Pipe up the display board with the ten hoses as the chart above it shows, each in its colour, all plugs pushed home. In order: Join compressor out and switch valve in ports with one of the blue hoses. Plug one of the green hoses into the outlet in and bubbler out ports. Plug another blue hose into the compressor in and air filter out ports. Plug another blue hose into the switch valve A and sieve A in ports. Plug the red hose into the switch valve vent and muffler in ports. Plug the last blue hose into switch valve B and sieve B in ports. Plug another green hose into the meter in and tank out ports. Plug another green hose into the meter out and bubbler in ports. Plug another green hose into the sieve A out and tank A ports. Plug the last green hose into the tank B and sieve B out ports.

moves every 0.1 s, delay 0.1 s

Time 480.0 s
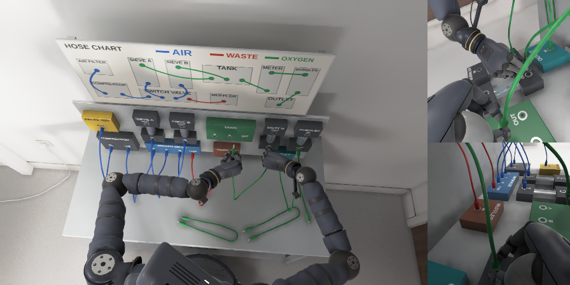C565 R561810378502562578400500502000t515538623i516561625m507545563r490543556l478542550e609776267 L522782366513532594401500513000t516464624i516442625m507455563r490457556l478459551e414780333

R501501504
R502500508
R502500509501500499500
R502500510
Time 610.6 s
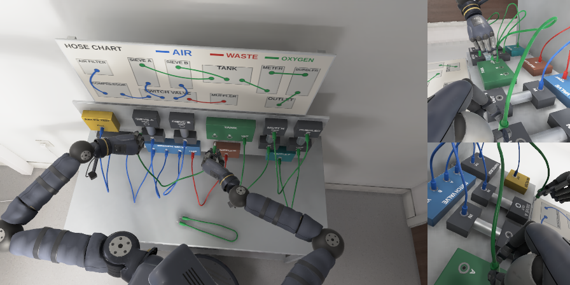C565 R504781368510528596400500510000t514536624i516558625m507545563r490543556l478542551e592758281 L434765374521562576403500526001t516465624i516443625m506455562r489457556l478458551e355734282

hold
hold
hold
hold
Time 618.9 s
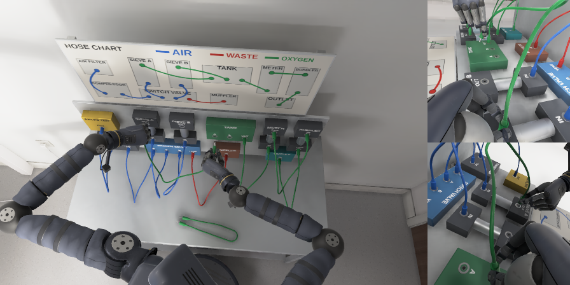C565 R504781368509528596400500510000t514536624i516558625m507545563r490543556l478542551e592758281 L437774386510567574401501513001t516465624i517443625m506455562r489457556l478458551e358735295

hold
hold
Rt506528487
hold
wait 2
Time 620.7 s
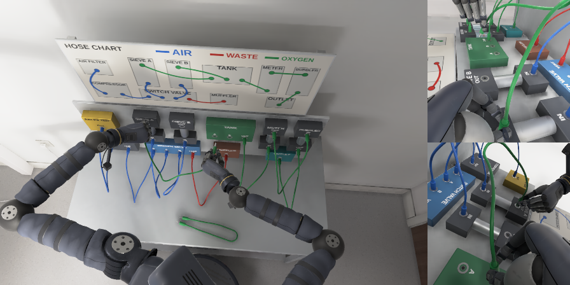C565 R504780367509527596400500510001t516536624i516558625m507545563r490543556l478542551e592758281 L437774388509567573401501511001t517465624i517443625m506455562r489457556l478458551e359736298

L498502517
hold
L498501512
L499501506500499500500
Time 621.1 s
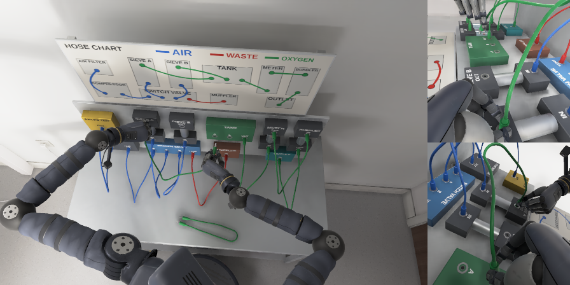C565 R504780367509527596400500510001t516536624i516558625m507545563r490543556l478542551e592758281 L437774390509567574401501511001t518465623i517443625m506455562r489457556l478458551e359737299

L500501500500500500500
L501500499
L501500498500500500500
hold
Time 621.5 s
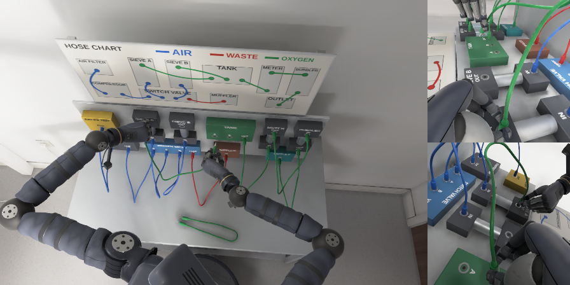C565 R504781368510528596400500510001t516536624i516558625m507545563r490543556l478542551e592758281 L437774389509567574401501511001t517465623i517443625m506455562r489457556l478458551e359736298

Rt501528487 Lt503471487i505529485
hold
hold
hold
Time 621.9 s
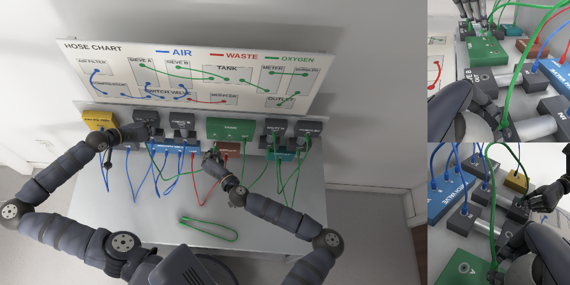C565 R504781368510528596400500510001t516536624i516558625m507545563r490543556l478542551e592758281 L437774389509567574401501511001t516465623i516443625m506455562r489457556l478458551e359736298

hold
hold
hold
hold
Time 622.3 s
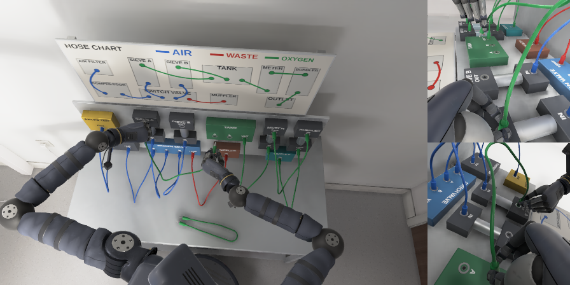C565 R504781368510528596400500510000t515536624i516558625m507545563r490543556l478542551e592758281 L437775389509567574401501511001t516465623i516443625m506455562r489457556l478458551e359736297

hold
hold
hold
hold
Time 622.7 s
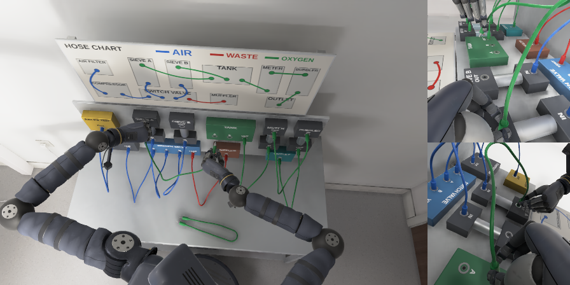C565 R504781368510528596400500510000t515536624i516558625m507545563r490543556l478542551e592758281 L437775389509567574401501511001t516465623i516443625m506455562r489457556l478458551e359736297

hold
hold
hold
hold
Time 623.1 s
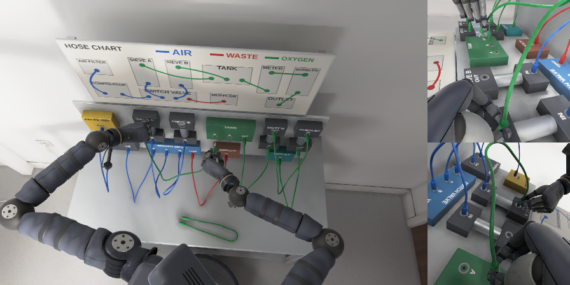C565 R504781368510528596400500510000t515536624i516558625m507545563r490543556l478542551e592758281 L437775389509567574401501511001t516465623i516443625m506455562r489457556l478458551e359736297

hold
hold
hold
hold
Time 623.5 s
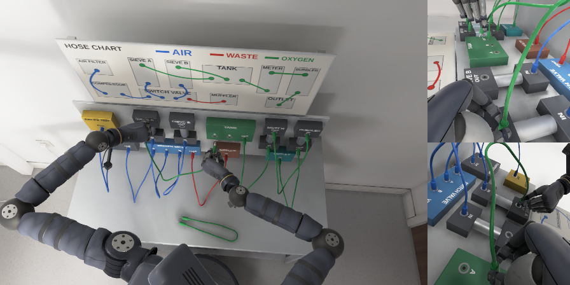C565 R504781368510528596400500510000t514536624i516558625m507545563r490543556l478542551e592758281 L437775389509567574401501511001t516465623i516443625m506455562r489457556l478458551e359736297

hold
hold
hold
hold
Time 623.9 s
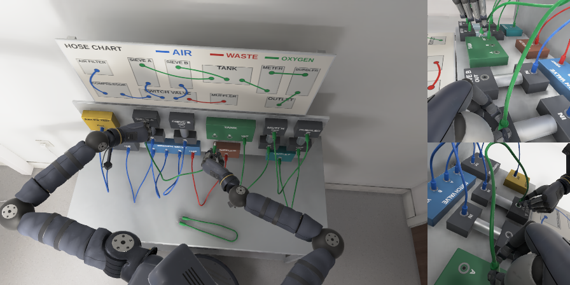C565 R504781368510528596400500510000t514536624i516558625m507545563r490543556l478542551e592758281 L437775389509567574401501511001t516465623i516443625m506455562r489457556l478458551e359736297

hold
hold
hold
hold
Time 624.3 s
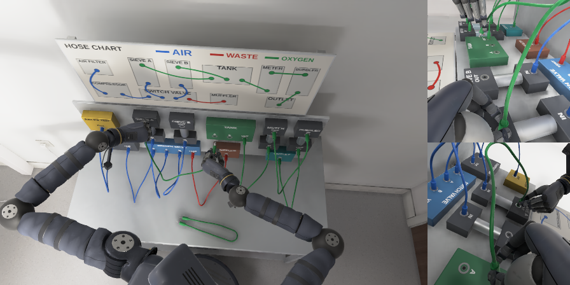C565 R504781368510528596400500510000t514536624i516558625m507545563r490543556l478542551e592758281 L437775389509567574401501511001t516465623i516443625m506455562r489457556l478458551e359736297

hold
Rt505528488
hold
Lt502485495i503515494
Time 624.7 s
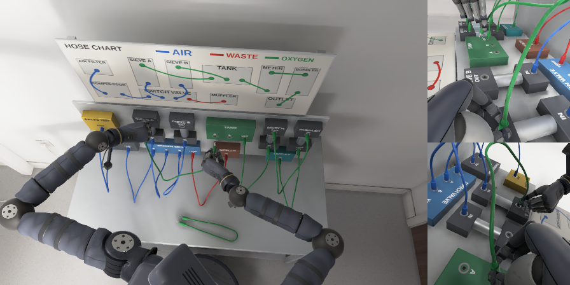C565 R504781368510528596400500510000t514536624i516558625m507545563r490543556l478542551e592758281 L437775389509567574401501511001t516465623i516443625m506455562r489457556l478458551e359736297

Lt500499500i500501500
Lt500501500i500499500
Lt500502500i499497500
Lt500503499i499497499
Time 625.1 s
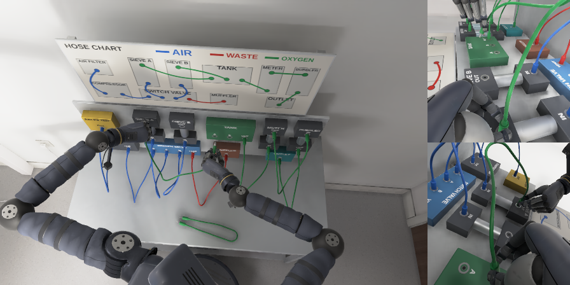C565 R504781368509528596400500510001t515536624i516558625m507545563r490543556l478542551e592758281 L437774389509567574401501511005t516468624i516441626m506455562r489457556l478458551e359736297

Lt500507500i499492500m500500502r500501502l500501501
Lt499509500i499490500m500501507r501503503l501502505
Lt500506500m500501505r500502506l500501503
Lt500503500m500502505r500501504l501502505
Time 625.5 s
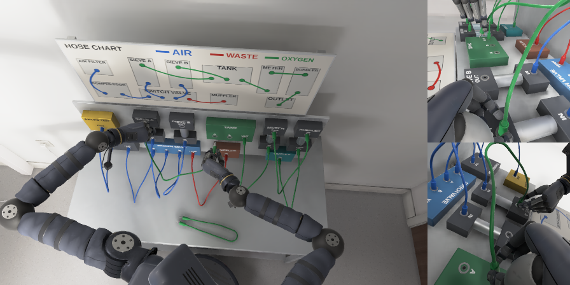C565 R504781368510528596400500510001t515536624i516558625m507545563r490543556l478542551e592758281 L437774389509567574401501511014t516474624i515433625m507456565r490459557l478459553e359736297

Li500499500m500500505l500500503
Lm500500505r500500502
Lm500499503r500500502l500500502
L500498499m500499502r500500502
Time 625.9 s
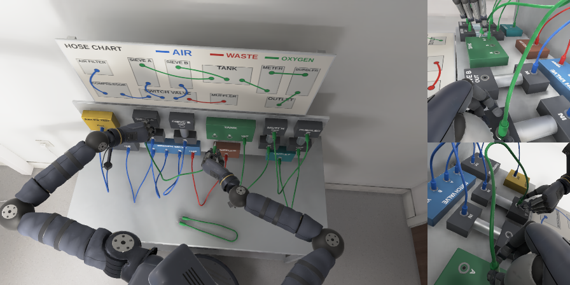C565 R504781368510528596400500510001t515536624i516558625m507545563r490543556l478542551e592758281 L437774389509567574401501511019t515477624i515430625m507457572r490460562l478460557e359736297

L500495498r500500502
L499490496r500500502
L499485493r500500502l501501501
L497480489
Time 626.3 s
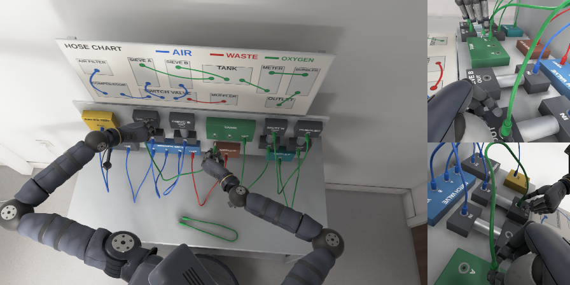C565 R504781368509528596400500510001t515536624i516558625m507545563r490543556l478542551e592758281 L437772388509567574401501511019t515477624i515430625m507456574r490460565l478460559e358735296

L495474486
R501498500499501500500 L497473482498502500500
R503496500496503499500 L502477478497504501500
R504493501491505499500 L511487474494507501500
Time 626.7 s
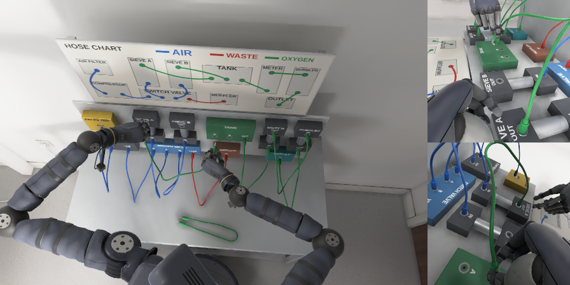C565 R504780368511529595401500511001t515536624i516558625m507545563r490543556l478542551e592756281 L436761381510568573401501513019t515477624i515430625m507456574r490460566l479461560e357733290

R504489501486507500500 L523497471492510502500
R503488502482506500500 L534506468490514503500
R501493503480502501500 L541512467488516504500
R499499503482498502500 L544515466488517504500
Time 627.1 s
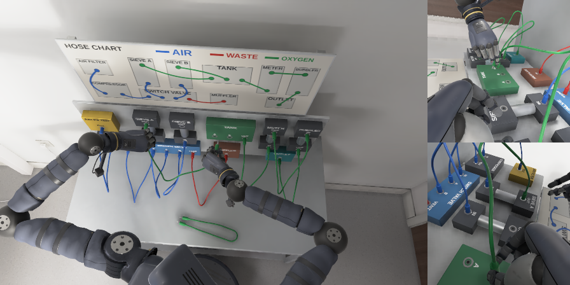C565 R506777368518548586402504519001t515536624i516558625m507545563r490543556l478542551e588737284 L447761367519577561404500529019t515477624i515430625m507456574r490460566l479461560e359736298

R497507503486493503500 L546516466488517505500
R497511502492490504500e493479500 L544515468489516506500
R499512502496491504500 L539513471490514505500
R501508501499494503500 L530510477493511504500
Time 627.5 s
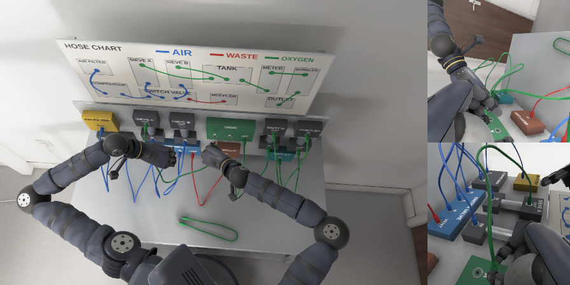C565 R504780369509562578400503509001t515536624i516558625m507545563r490543556l478542551e586728285 L464767354525586544413500549019t515477624i515430625m507456574r490460566l479461560e366747314

L521507484495508503500
R500500498 L512503490497504502500
L504501496
hold
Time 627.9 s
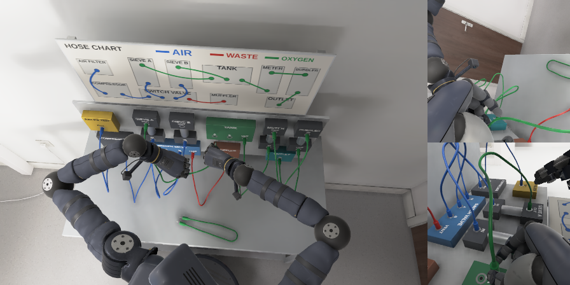C565 R504782369504563577400501504001t515536624i516558625m507545563r490543556l478542551e585727284 L474771346525591534420500560019t515477624i515430625m507456574r490460566l479461560e375756326

hold
R500500500
hold
hold
hold
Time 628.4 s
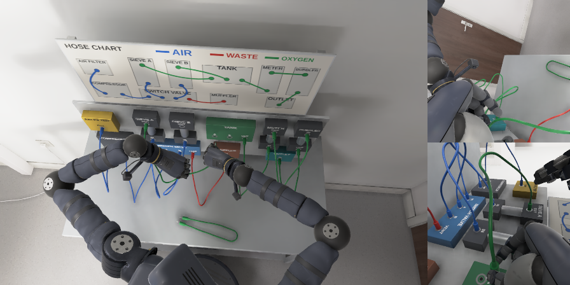C565 R504782369504563577400501504001t515536624i516558625m507545563r490543556l478542551e585727284 L474771346525591534420500560019t515477624i515430625m507456574r490460566l479461560e375755326

hold
hold
R500500500
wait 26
R500504503
R499509506500499500500
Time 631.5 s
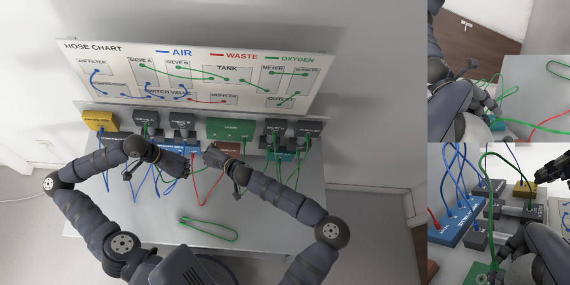C565 R504783370504563577400501504001t515536624i516558625m507545563r490543556l478542551e585727285 L474771346525591534420500560019t515477624i515430625m507456574r490460566l479461560e375755326

R498515510499498501500
R498518513499497501500e489505509
R499516515500498500500e491511509
R499512514e495516507
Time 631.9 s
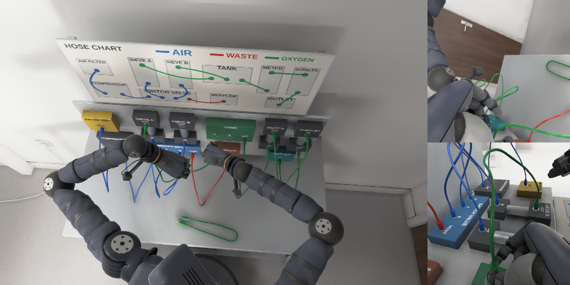C565 R503789374501564577400500501001t515536624i516558625m507545563r490543556l478542551e582728287 L474771346525591534420500560019t515477624i515430625m507456574r490460566l479461560e375756326

R500506511e498516505
R501503507e500514503
R501501505500499500500e499507502
R501500504e499503501
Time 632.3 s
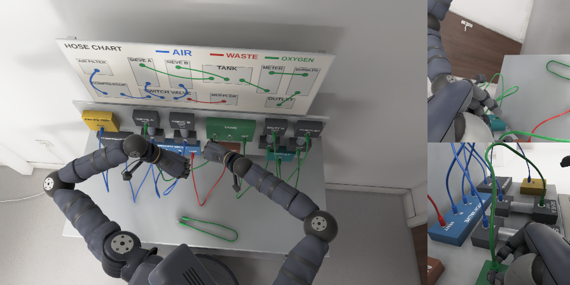C565 R503792379501564577400500501001t515536624i516558625m507545563r490543556l478542551e580735290 L474771346525591534420500560019t515477624i515430625m507456574r490460566l479461560e375756326

R500499502500500500500e500504501
Re501503500
hold
hold
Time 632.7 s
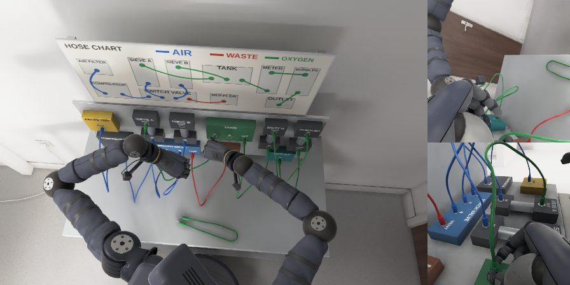C565 R503792379501564577400500501001t515536624i516558625m507545563r490543556l478542551e580736290 L474771346525591534420500560019t515477624i515430625m507456574r490460566l479461560e375756326

hold
R500500500
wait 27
R500500501
R500500502
R500500502
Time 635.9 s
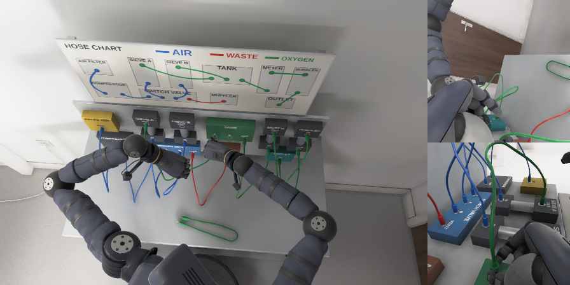C565 R503792380501564577400500501001t515536624i516558625m507545563r490543556l478542551e580737290 L474771346525591534420500560019t515477624i515430625m507456574r490460566l479461560e375756326

R500499503
R500499503
R500500503
hold
